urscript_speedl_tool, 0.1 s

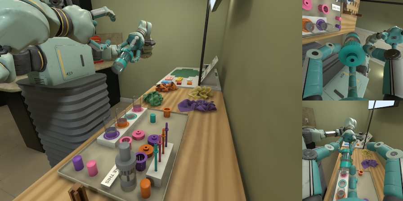R -157 -44 528, 37 0 93, 86 39 -34, 72, tips 0 -44 146, 38 22 147, -38 22 146. L -113 53 691, -32 49 -81, 46 -67 -59, 53, tips 0 33 145, 30 -17 146, -30 -18 146. Base. Camera 431, -1 39 92, 100 2 0

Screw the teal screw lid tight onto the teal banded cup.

speedl(in_tool([0.000, 0.000, 0.000, 0.00, 0.00, 0.00]), a=5) # right
rq_move(126) # right
set_thumb([0.000, 0.000, 0.000]) # right
set_index([0.000, 0.000, 0.000]) # right
set_middle([0.000, 0.000, 0.000]) # right
speedl(in_tool([-0.059, 0.115, -0.028, -0.53, -0.46, -0.02]), a=5) # left
rq_move(187) # left
set_thumb([0.000, 0.000, 0.000]) # left
set_index([0.000, 0.000, 0.000]) # left
set_middle([0.000, 0.000, 0.000]) # left
set_base([0.000, 0.000, 0.00])
